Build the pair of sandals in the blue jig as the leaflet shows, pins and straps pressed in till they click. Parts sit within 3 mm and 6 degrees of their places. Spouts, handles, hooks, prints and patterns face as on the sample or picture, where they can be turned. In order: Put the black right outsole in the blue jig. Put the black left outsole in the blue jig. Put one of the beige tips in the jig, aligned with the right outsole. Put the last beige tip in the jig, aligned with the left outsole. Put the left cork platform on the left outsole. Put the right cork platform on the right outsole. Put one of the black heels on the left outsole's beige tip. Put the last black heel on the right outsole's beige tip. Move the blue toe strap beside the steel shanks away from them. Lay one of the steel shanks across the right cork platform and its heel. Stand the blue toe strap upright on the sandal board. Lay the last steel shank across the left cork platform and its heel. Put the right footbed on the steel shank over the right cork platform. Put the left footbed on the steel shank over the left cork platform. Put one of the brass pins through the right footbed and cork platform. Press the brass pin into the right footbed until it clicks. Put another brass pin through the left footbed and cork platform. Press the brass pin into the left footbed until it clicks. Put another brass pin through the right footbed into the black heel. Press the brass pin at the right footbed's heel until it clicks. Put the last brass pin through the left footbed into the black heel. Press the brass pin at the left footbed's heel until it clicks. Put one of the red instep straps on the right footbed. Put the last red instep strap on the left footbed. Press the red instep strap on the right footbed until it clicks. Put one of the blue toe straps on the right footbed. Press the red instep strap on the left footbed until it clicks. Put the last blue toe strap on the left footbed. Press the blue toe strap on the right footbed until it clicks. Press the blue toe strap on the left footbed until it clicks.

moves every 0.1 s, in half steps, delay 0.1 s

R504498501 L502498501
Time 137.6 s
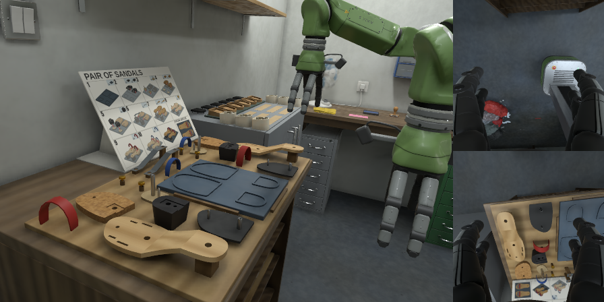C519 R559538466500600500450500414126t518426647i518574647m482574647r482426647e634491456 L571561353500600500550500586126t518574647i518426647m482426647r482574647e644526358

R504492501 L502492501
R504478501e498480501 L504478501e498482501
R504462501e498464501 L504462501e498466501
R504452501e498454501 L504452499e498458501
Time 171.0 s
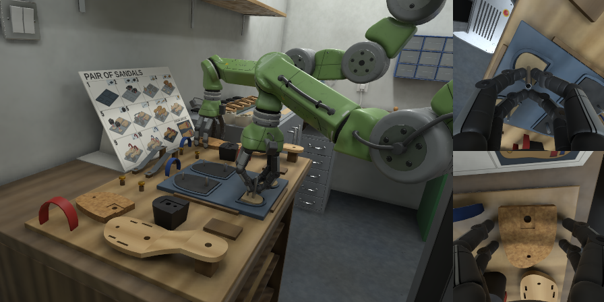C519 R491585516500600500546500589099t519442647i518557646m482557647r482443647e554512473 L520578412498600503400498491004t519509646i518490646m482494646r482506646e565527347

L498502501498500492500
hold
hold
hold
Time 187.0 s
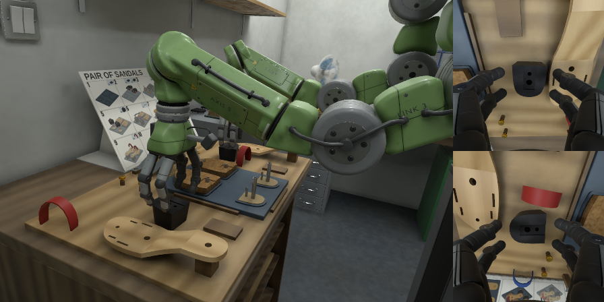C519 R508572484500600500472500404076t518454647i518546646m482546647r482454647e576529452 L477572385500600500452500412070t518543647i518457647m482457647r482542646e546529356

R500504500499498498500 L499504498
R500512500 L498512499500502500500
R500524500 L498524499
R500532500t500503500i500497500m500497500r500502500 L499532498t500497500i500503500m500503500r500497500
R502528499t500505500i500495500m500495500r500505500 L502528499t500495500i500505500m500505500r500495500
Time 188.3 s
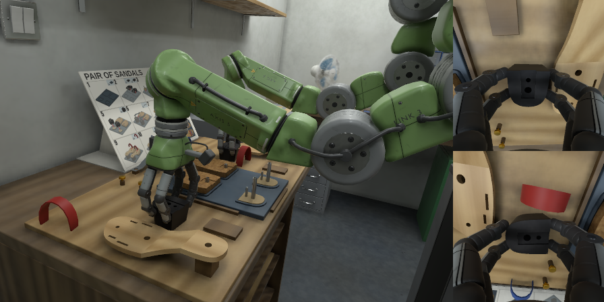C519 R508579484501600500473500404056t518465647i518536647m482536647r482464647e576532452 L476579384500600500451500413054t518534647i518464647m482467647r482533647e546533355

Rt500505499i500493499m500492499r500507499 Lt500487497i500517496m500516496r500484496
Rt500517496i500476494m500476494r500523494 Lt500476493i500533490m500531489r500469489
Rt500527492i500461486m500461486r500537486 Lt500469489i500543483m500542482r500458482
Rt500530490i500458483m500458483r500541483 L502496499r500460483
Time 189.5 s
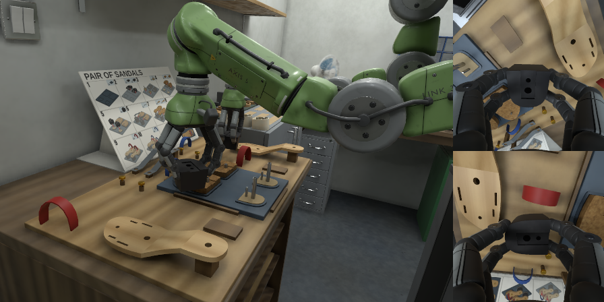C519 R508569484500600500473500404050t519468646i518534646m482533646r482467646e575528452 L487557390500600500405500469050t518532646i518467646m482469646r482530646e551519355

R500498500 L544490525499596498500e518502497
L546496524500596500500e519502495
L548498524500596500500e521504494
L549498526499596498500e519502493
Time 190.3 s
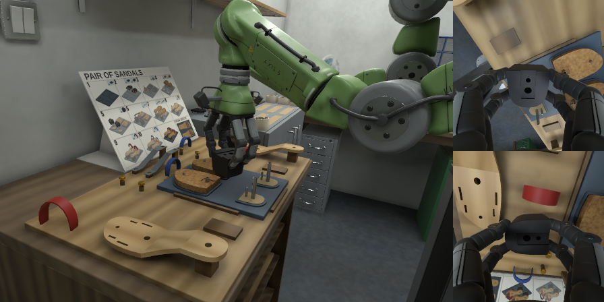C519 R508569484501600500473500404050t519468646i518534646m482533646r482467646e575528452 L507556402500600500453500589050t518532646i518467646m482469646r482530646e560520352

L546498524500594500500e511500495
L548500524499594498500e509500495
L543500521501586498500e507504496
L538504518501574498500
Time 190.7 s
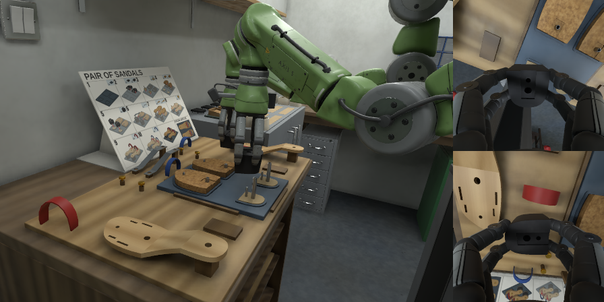C519 R508569484501600500473500404050t519468646i518534646m482533646r482467646e575528452 L516556407500600500519500598050t518532646i518467646m482469646r482530646e562521351

L526514511502550499500
L514520506500528500500
L507514502
hold
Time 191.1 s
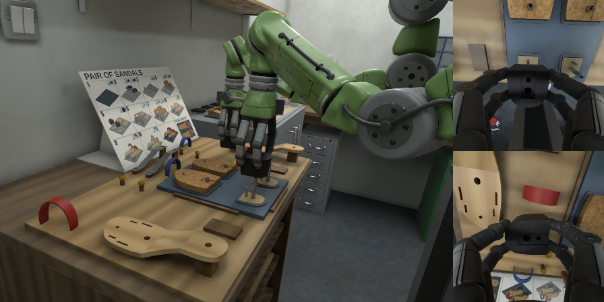C519 R508569484501600500473500404050t519468646i518534646m482533646r482467646e575528452 L519559409500600499543501590050t518532646i518467646m482469646r482530646e562522350

L501500498502500499500
hold
hold
L501500498500498500500
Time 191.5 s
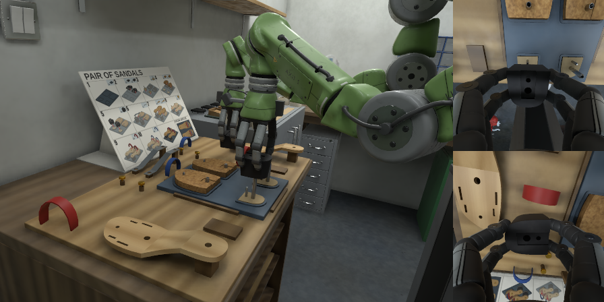C519 R508569484501600500473500404050t519468646i518534646m482533646r482467646e575528452 L520560409500600500543500590050t518532646i518467646m482469646r482530646e562523350

L501504498
L501506498501498502500
L499506498501498502500
L501508498
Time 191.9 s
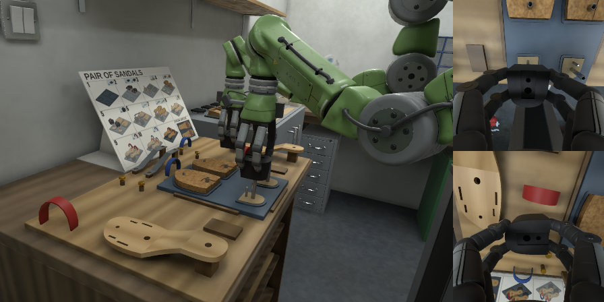C519 R508569484501600500473500404050t519468646i518534646m482533646r482467646e575528452 L519561409500600500542500591050t518532646i518467646m482469646r482530646e563524350

L501510498
Ri501460484m501460484r501540484 L502514499
Ri501460484m501460484r501540484 L502524499
Ri501460484m501460484r501540484 L501534498
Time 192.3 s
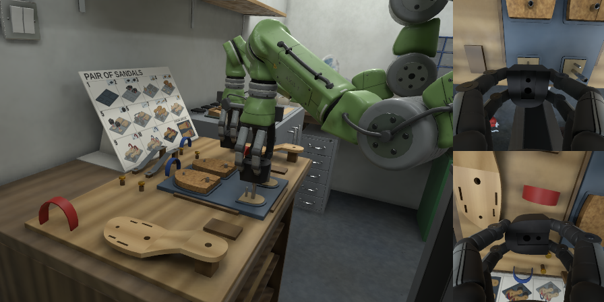C519 R508569484501600500473500404050t519468646i518534646m482533646r482467646e575528452 L519563409499600500542500591050t518532646i518466646m482469646r482530646e563525350

Ri501460484m501460484r501540484 L501542498e505520495
Ri501460484m501460484r501540484 L502546499e505516495
Ri501460484m501460484r501540484 L503548497
Ri501460484m502460484r501540484 L503546497
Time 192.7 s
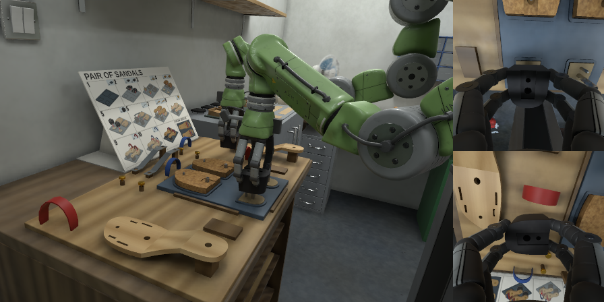C519 R508569484500600500473500404050t519468646i518534646m482533646r482467646e575528452 L519571409500600500542500591050t518532646i518466646m482469646r482530645e563529349

Ri502460484m502460484r502540484 L501544498
Ri502460484m502460484r502540484 L501532498
Ri502460484m502460485r502540484 L501520498
Ri502460484m502460485r502540484
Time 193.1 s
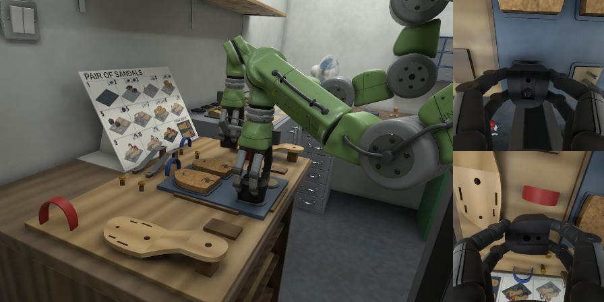C519 R508569484500600500473500404050t519468646i518534646m482533646r482467646e575528452 L519575409499600501542500591050t518532646i518466646m482469646r482530645e564532349

Ri502460484m502460484r502540484 L503516497498500499500
Ri502460484m502460484r502540484 L503508497
Ri502460484m502460485r502540484 L503500495
Ri502460484m502460485r502540484
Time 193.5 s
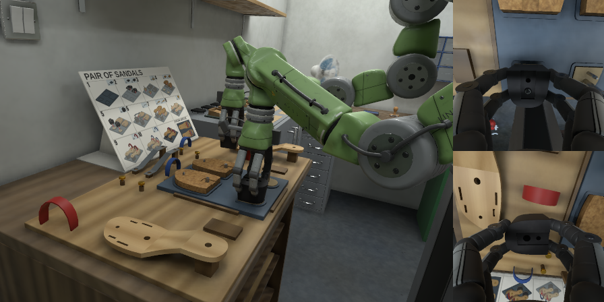C519 R508569484501600500473500404050t519468646i518534646m482533646r482467646e575528452 L519575409499600500542500591050t518532646i518467646m482469646r482530645e564532349

Ri502459484m502460485r502540484 L503500497
Ri502459484m502460485r502540484
Ri502459484m502460485r502540484
Ri502460484m502460485r502540484 Lt500478494i500532490m500531490r500470490
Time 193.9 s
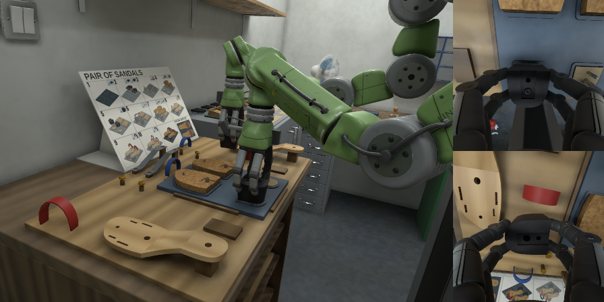C519 R508569484501600500473500404050t519468646i518534646m482533646r482467646e575528452 L519575409499600500542500591050t519532646i518466646m482469646r482530646e564531348

Ri502460484m502460485r502540484 L501498498t500492499i500511498m500511498r500489498
R501496498i502459484m502460485r502540484 Lt500501500i500500501m500500501r500500501
R504486493500506500500i502459484m502460485r502540484 L502498499t500501500i500499500m500499500r500501500
R510472483500514500500i502459484m502460485r502540484e509482493 L502498499t500502500i500499500m500499500r500501500e499502502
R520452461500536500500i502459484m502460485r502540484 L501496498i500498499m500499499r500502499
R530438438500558500500i502459484m502460485r502540484 L499492498t500505500i500495500m500494500r500507500
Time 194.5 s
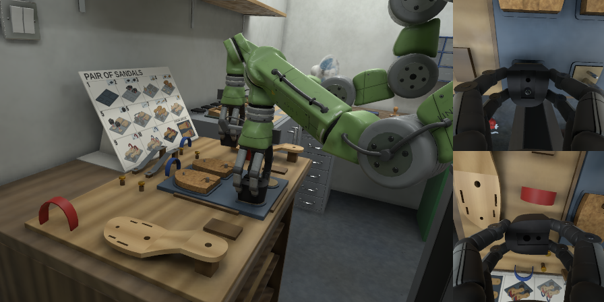C519 R509565482500600500465500406050t519468646i518534646m482533646r482467646e577525450 L519575409500600500542501591055t519535646i518464647m482466647r482533646e564531349

R539450416500578500500i502459484m502460485r502540484 L495470495t500508500i500494500m500492500r500510500
R544472405500590500500i502459484m502460485r502540484 L484448488t500506500i500496500r500508500
R547490402498596499500i502459484m502460485r502540484 L458448475t500503500i500498500r500504500
R547496402498596499500i502459484m502460485r502540484 L429460462
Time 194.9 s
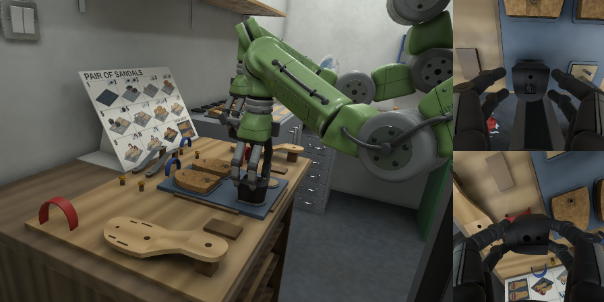C519 R518557464499600500420500440050t519468646i518534646m482533646r482467646e588522443 L517568407500600500542500591067t519542646i518459646m482459646r482541646e562526350

R545500400498596499500i502459484m502460485r502540484 L404478448
R545502402498594499500i502459484m502460485r502540484 L390492441
R544502407498590499500i502459484m502460485r502540484 L383498437
R541504416498582499500t499528490i502459484m503460485r503540484 L383498437
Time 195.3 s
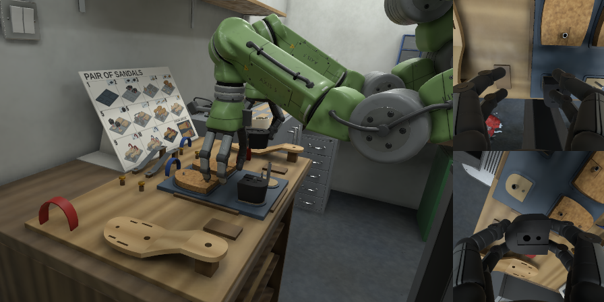C519 R526556447499600500400499497050t519468646i518534646m482533646r482467646e597522439 L499564398500600500542500591067t519542646i518459646m482459646r482542646e558523353

R529514440498558499500i503459484m503460485r503540484 L387498438
R519522464498536499500i503459484m503460485r503540484 L392498441
R510518483i503459484m503460485r503540484 L414500453
Ri503459484m503460485r503540484 L439498467
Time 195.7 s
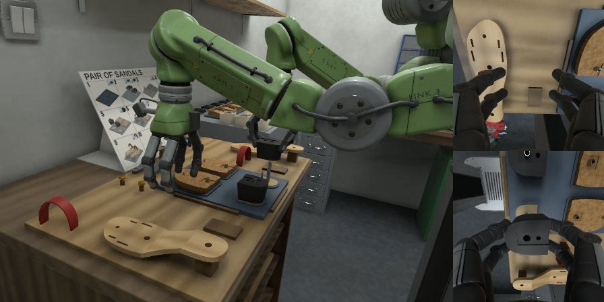C519 R532559434500600499408500540050t519468646i518534646m482533646r482467646e604525438 L475564385501600500542500591067t519542646i518459646m482459646r482542646e544520356

Ri503459484m503460485r503540484 L468498484
Ri503459484m503460485r503540484 L490498494501500502500
R504498499500502500500i503459484m503460485r503540484
Ri503459484m503460485r503540484 L502498499
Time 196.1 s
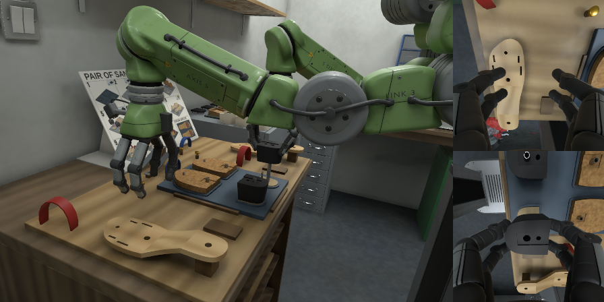C519 R532560433500600499409500541050t519468646i518534646m482533646r482467646e604526438 L466564380500600500542500591067t519542646i518459646m482459646r482542646e538519357

Ri503459484m503460485r503540484
Ri503459484m503460485r503540484
Ri503459484m503460485r503540484
Ri503459484m503460485r503540484
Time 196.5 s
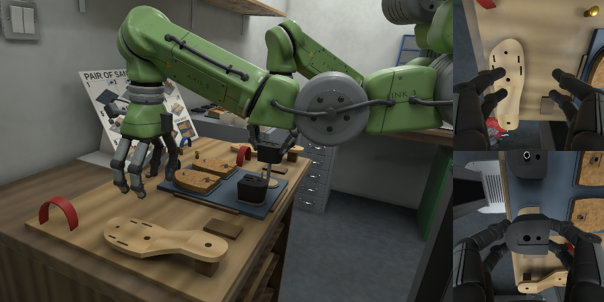C519 R532560433500600499409501542050t519468646i518534646m482533646r482467646e604526438 L466564380500600500542500591067t519542646i518459646m482459646r482542646e538519357

R502500501i503459484m503460485r503540484
Ri503459484m503460485r503540484
Ri503459484m503460485r503540484
Ri503459484m503460485r503540484
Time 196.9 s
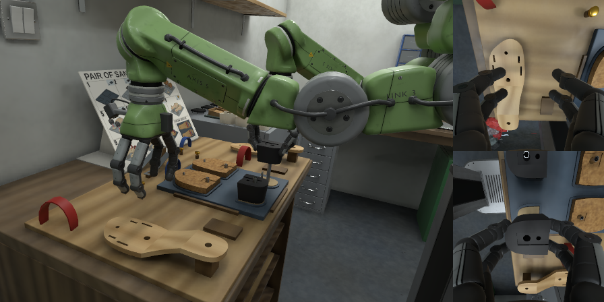C519 R532560433500600499409501542050t519468646i518534646m482533646r482467646e604526438 L466564380500600500542500591067t519542646i518459646m482459646r482542646e538519357

Ri503459484m503460485r503540484
Ri503459484m503460485r503540484
R502500501i503459484m503460485r503540484
R502502501i503459484m503460485r503540484
R502504499i503459484m503460485r503540484e504500501 Le500502500
R502506499i503459484m503460485r503540484e502500501
R502508499i503459484m503460485r503540484e502504501
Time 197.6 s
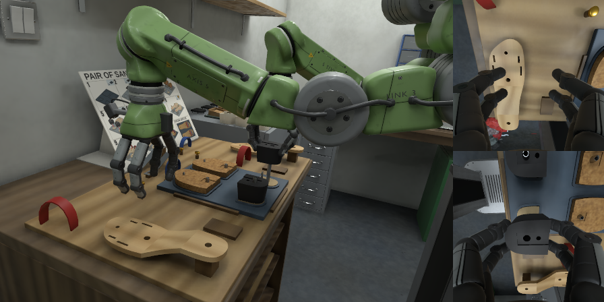C519 R532561433500600499409500542050t519468646i518534646m482533646r482467646e604526438 L466564380500600500542500591067t519542646i518459646m482459646r482542646e538520357

R502508499i503459484m503460485r503540484e500506500
R502512499i503459484m503460485r503540484e504506501
R502520499i503459483m503460485r503540484e504508501
R502530499i503459483m503460485r503540484e506512500
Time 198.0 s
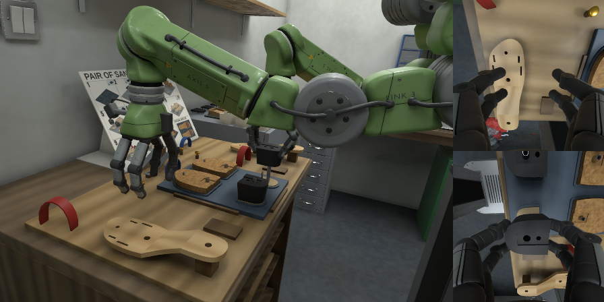C519 R532563433500600499409500542050t519468646i518534646m482533646r482468646e605527438 L466564380500600500542500591067t519542646i518459646m482459646r482542646e538520357

R504538499i503459483m504460485r503540484
R504544499i503459484m504460485r504540485
R502546499i504459484m504460485r504539485
R502546501i504459483m504460485r504540484
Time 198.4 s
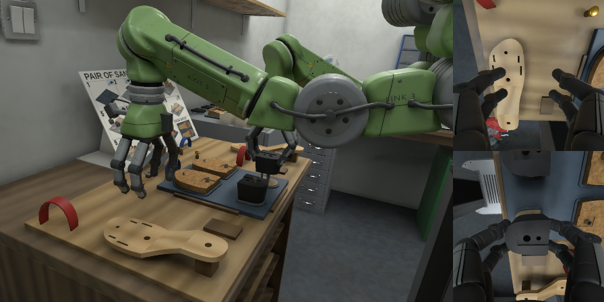C519 R532570433500600499409500542050t519468646i518534646m482533646r482468646e605531438 L466564380500600500542500591067t519542646i518459646m482459646r482542646e537520357

R504544501i504459483m504460485r504540484
R504538499i504459483m504460485r504540484
R502526499i504459484m504460485r504540485
R504520501500498500500
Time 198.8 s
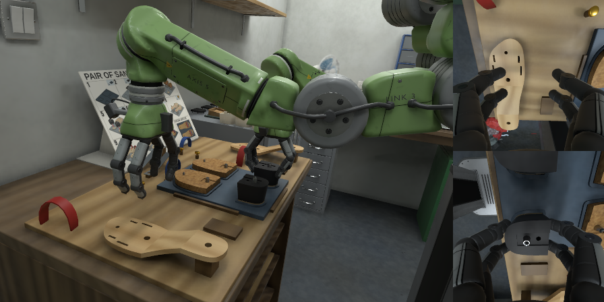C519 R532576433499600499409500542049t519468646i518533646m482533646r482468646e606534438 L467564380500600500542500591067t519542646i518459646m482459646r482542646e537520357

hold
R504512501
R504504501
R504500501
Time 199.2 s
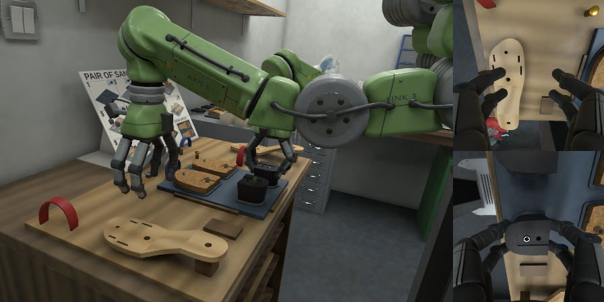C519 R532576433499600499409500542049t519468646i518533646m482533646r482468646e606534438 L467564380500600500542500591067t519542646i518459646m482459646r482542646e537520357

hold
hold
hold
R504500501t500515497i500478495m500478495r500522495 L503498503501494502500t500499500
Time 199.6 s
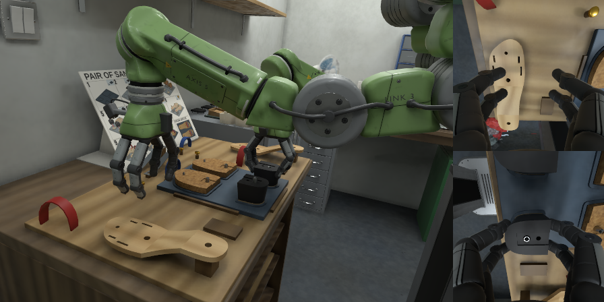C519 R532576433500600499409500542050t519468646i518533646m482533646r482468646e606534438 L466564380500600500542500591067t519542646i518459646m482459646r482542646e537520357

R504498501t500499500i500499500m500499500r500501500 L503498512501484504500
Ri500501500m500501500r500499500 L504500528504464507500
Rt500498500i500501500m500501500r500499500 L504500545510442512500
R502498499t500499500i500501500m500501500r500499500 L504498559514422515500
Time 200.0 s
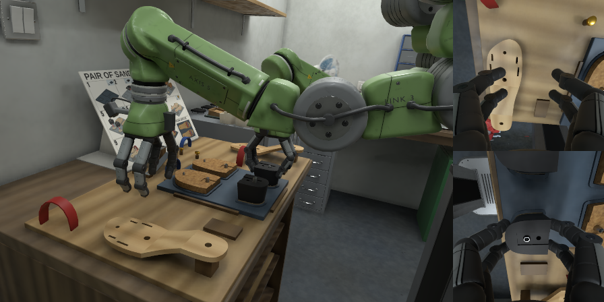C519 R532575433499600499409500542054t519466646i518535646m482535646r482466646e606534438 L466564383497600501530500596067t519541646i518459646m482459646r482542646e538522357

R502492501t500498500i500501500m500502500r500498500 L506498567519410515500
R500470508t499491500i500508500m500508500r500491500 L507500571523406516500e519538509
R497448519t499489500i500510500m500509500r500489500 L507500571527406515500e519534509
R493446548t499490500i500507500m500506500r500492500 L505500571532408512500e515534510
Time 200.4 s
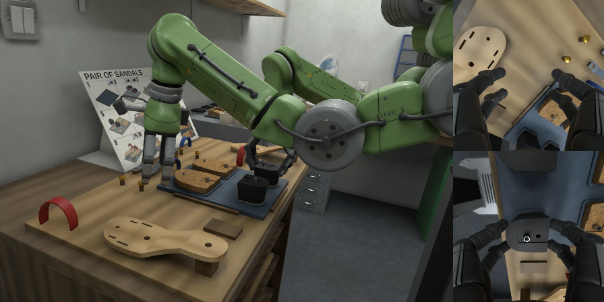C519 R532573434499600499409500542060t519462646i518538646m482538646r482463646e606533438 L467564397483598508470487594067t519541646i518459646m482459646r482542646e541531360

R487458580t500497500i500502500r500497500 L505500569536408509500
R480476607t500501500 L505502569540408508500
R476492621502502499500 L505506571543410507500
R475498627e450484522 L505508571547412505500e510516506
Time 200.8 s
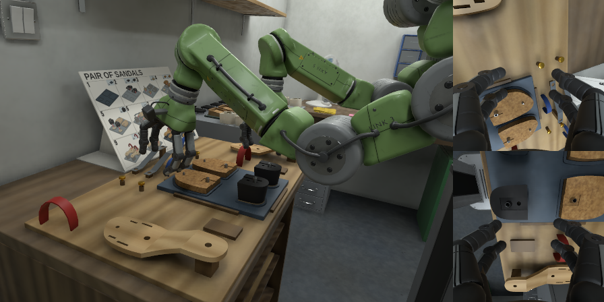C519 R528564452500600498409500542074t519455646i518544646m482544646r482455646e599525439 L467564414466593516417462542067t519541646i518459646m482459646r482542646e545539363

R476498629 L505508569549414503500
R478500629 L507510569554416501500
R478500622 L507512569556418501500
R481498601 L505510569560420498500
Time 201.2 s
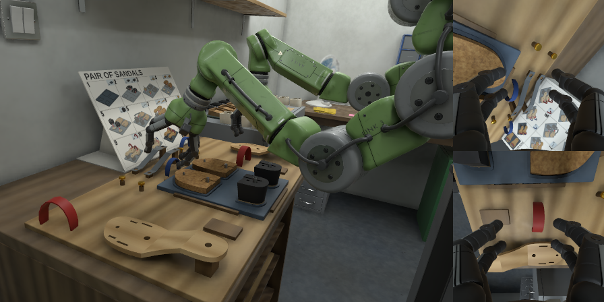C519 R523564476500600498409501542073t519455646i518544646m482544646r482455647e590523445 L467566427454586522412457481067t519541646i518459646m482459646r482542646e547542364

R485498573504498501500 L505508569563424497500
R492500540 L506508565562430497500
R497498513 L505508555557440496500
L504508536543458496500
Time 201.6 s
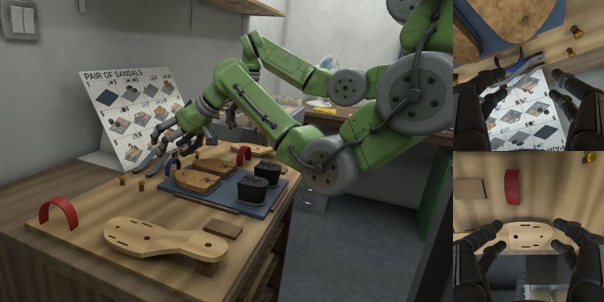C519 R520564493500600499409500542073t519455646i518544646m482544646r482455647e582522453 L467568444439574528443484419067t519541646i518459646m482459646r482542646e550545368

L503504520526476497500
L502502508512490499500
hold
hold
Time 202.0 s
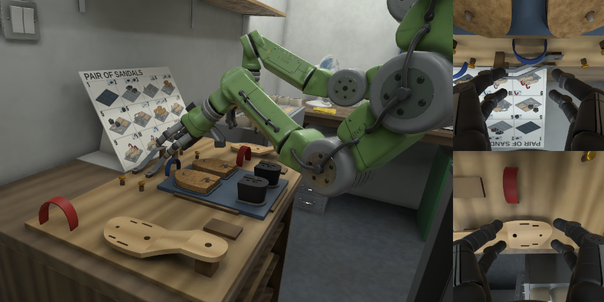C519 R520564493500600500409500542073t519455646i518544646m482544646r482455647e583522452 L467569449436571530457499410067t519541646i518459646m482459646r482542646e550546369

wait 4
R501498498 L501498498
hold
hold
L499506496502498499500
L497516497
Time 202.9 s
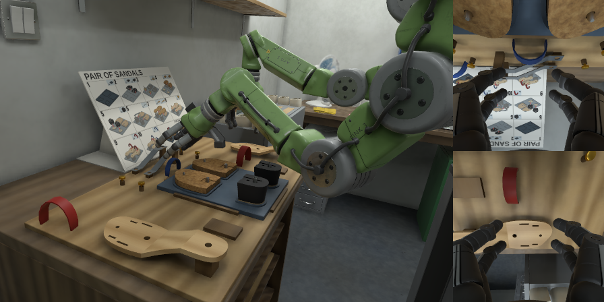C519 R520564493500600500409500542073t519455646i518544646m482544646r482455647e583522452 L467569448436571530457499410067t519541646i518459646m482459646r482542646e550546368

L497532497
L499542498t500497500i500503500m500503500r500497500
L501540498t500492500i500508500m500508500r500491500
R501498498 L501524498t500488500i500512500m500512500r500488500
